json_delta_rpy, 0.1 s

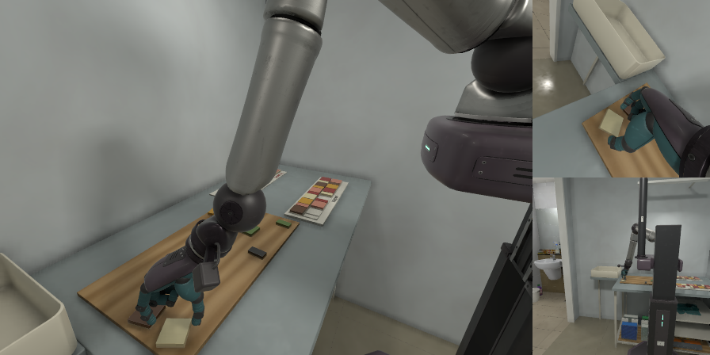R 481 361 848, 0 0 -100, 88 48 0, 39, tips 15 9 124, 15 84 125, 6 43 74, -10 40 66, -21 39 60. Base. Camera 211 548 1212, 44 -83 -35, -88 -48 2

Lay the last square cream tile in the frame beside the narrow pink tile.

{"arm": {"position": {"x": 0.0, "y": -0.2, "z": -1.2}}}
